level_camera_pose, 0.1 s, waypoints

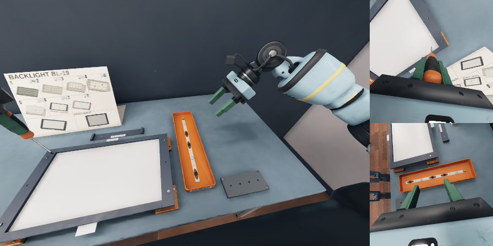R 113 276 364, -64 76 -11, -18 -1 98, 62. L -498 268 252, 0 100 0, -79 0 61, 29. Base. Head -10 45. Camera 491, 0 70 71, 100 0 0
R528569341436576489482499598062 L376567313500600500421500561029 B500500500 E500500

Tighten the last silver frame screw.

L375567313500600500418500558000
